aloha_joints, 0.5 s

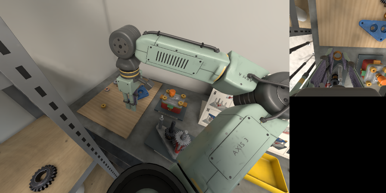R joints 58 111 -61 126 124 -99 8, 543 70 153, 1 0 -100, 92 -39 1, 24. Torso joints 618. Base. Head 3 44. Camera 238 4 492, 72 4 -69, 5 -100 0
[1.018, 1.936, -1.060, 2.194, 2.160, -1.727, 0.146, 0.20, 0.618, 0.000, 0.000, 0.000, 0.054, 0.766]

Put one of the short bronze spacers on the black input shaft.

[1.402, 1.882, -0.843, 2.258, 2.299, -1.870, 0.039, 0.13, 0.619, 0.000, 0.000, 0.000, 0.054, 0.766]
